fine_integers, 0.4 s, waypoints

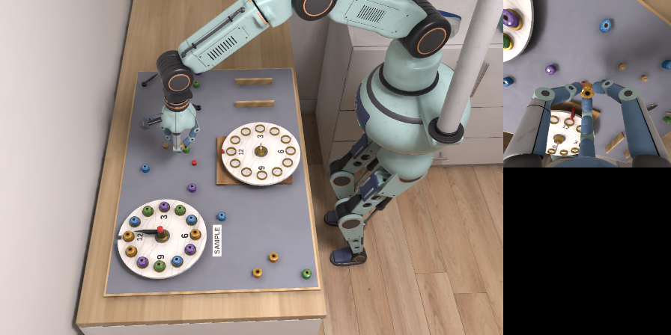R 623 196 108, 7 2 -100, -7 -100 -3, 17, tips 0 -17 146, 16 9 146, -13 8 146. Base. Camera 469 1031 1126, -3 -59 -81, -100 4 0
62296,19621,10810,-31153,1055,-1004,1700,0,-1654,14614,1554,871,14588,-1309,761,14614,0,0,0

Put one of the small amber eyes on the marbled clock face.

53140,18805,10460,-31180,1057,-856,203,0,-910,14312,564,340,14137,-305,134,14090,5,-1,0
